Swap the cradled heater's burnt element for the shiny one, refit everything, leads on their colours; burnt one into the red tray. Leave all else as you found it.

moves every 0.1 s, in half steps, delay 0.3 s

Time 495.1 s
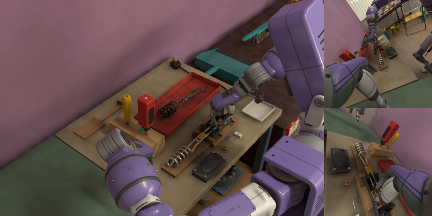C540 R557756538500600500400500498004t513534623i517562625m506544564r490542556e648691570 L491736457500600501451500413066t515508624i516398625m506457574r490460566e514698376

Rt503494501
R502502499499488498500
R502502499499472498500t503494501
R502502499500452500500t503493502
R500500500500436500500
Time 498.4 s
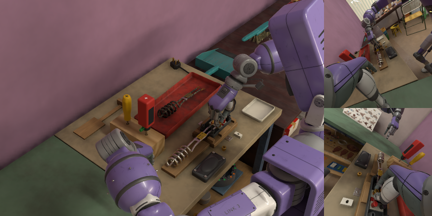C540 R557756538501600500417501445000t513536624i519559626m507544566r490540559e646694570 L491736457500600501451500413066t515508624i516398625m506457574r490460566e514698376

R500500500500554500500m500501499r500501499
R498500501500534500500
hold
hold
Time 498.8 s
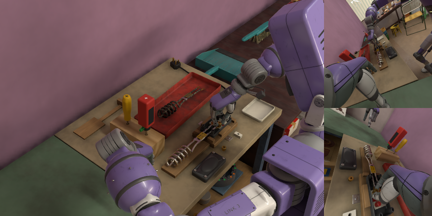C540 R557756538500600501401500483001t516535624i518559626m507544564r490541557e648691570 L491736457500600501451500413066t515508624i516398625m506457574r490460566e514698376

hold
Rt503512496i500488496
Rt500499500i500499500
Ri500501500
Rt501498500i501501500
Rt501498500i500502500
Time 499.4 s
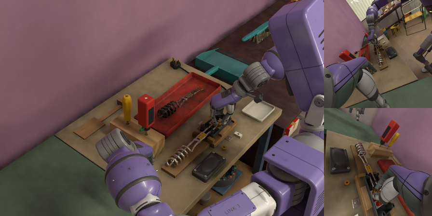C540 R557756538500600501400500498002t515535624i518559626m507545563r490542556e648692570 L491736457500600501451500413066t515508624i516398625m506457574r490460566e514698376

Rt501497500i500503500
Rt501495500i500504499
Rt501494500i500502499
Ri500501500
Rt502494501
hold
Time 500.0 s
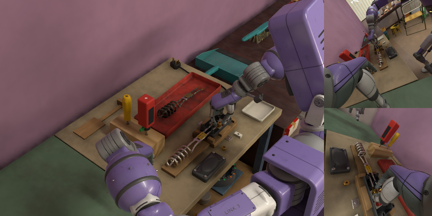C540 R557756538500600501400500498006t515533624i518563626m507545563r490542556e648692570 L491736457500600501451500413066t515508624i516398625m506457574r490460566e514698376

hold
R503502498500492500500t502494502
R503502498500478500500
R504502499499458498500t503493502
R503502501499440498500
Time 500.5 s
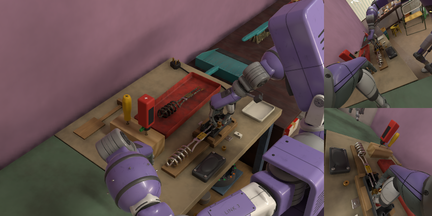C540 R557756538500600501400500497008t515531623i518564626m507545563r490542556e648692570 L491736457500600501451500413066t515508624i516398625m506457574r490460566e514698376

R501502502500430500500t503492502
R500500500500422500500t502493501e478534503
R500500500498410501500e463552503
R500500500498404501500t499497500
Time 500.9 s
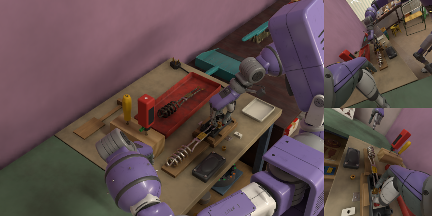C540 R557756538501600501407501464011t516529624i518564626m507545563r490542556e648691570 L491736457500600501451500413066t515508624i516398625m506457574r490460566e514698376

R499500503498398501500
R496500505500390500500t493497500
R496502505500390500500t491494501e401508483
R502504503500388500500t494495501
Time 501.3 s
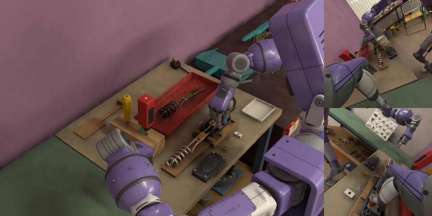C540 R558756537501600500450501414010t523529624i518564626m507545563r490542556e641699570 L491736457500600501451500413066t515508624i516398625m506457574r490460566e514698376

R503502501502388499500t499502500e402488471
R503504501503388498500
R504504502504386499500t501504500i501503501e420478465
R501504502503400501500i501502501e437464468
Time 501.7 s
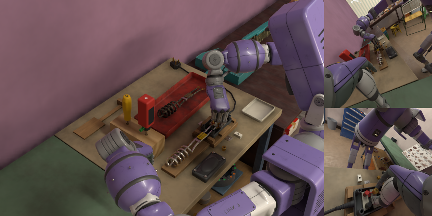C540 R557756538499600499529499404013t515525625i518562625m507545563r490542556e621702567 L491736457500600500451500413066t515508624i516398625m506457574r490460566e514698376

R499500503502444499500t498501499
Re487484492
R499502503t500499500i500501500
R499502503503500501500
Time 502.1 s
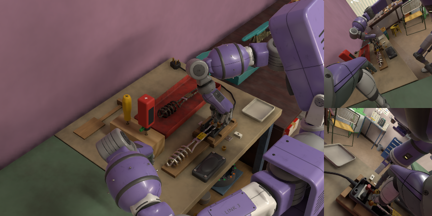C540 R557756538500600499586500449009t516530624i519564626m507545563r490542556e605697560 L491736457500600500451500413066t515508624i516398625m506457574r490460566e514698376

R498502501t499501501i497495500m500499511r500498510
R497502499t499503501
R496504501501502502500t499504500i498494499
R497504499501504502500t500505500i499498499
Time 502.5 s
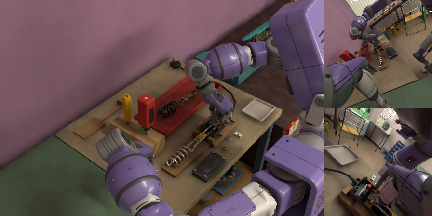C540 R557756538501600500588500452009t516530624i519565626m507545563r490542556e603695558 L491736457500600501451500413066t515508624i516398625m506457574r490460566e514698376

R497504499500504500500t500503500i500498499
R497504499500506500500t500506498i501490497
R497502499501512502500t502513495i503482494m500500497r500500497
R498502501501522502500t502520492i504476491
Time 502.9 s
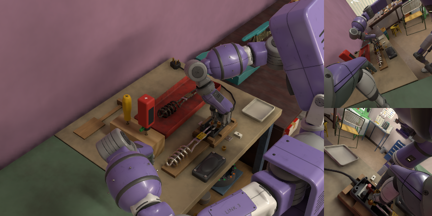C540 R557756538500600500587500450005t515533625i515562626m507544574r490540566e603695558 L491736457500600501451500413066t515508624i516398625m506457574r490460566e514698376

R498502501500534500500i504476491m500500497r500500497
R497502502500550500500t502519493m500500497r500500497
R496502501501562502500m500500497r500500497e540498519
R494502499502566503500m500500497r500500497
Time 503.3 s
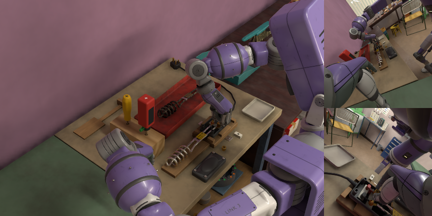C540 R557756538501600500581499441004t515534624i516562626m507544571r490540563e604695559 L491736457500600501451500413066t515508624i516398625m506457574r490460566e514698376

R493502497502564503500m500500497r500500497
R496500501500478500500m500500497e483500493 L497502499
Rm500500497r500501497
R488500501500480500500t497504498m500500497
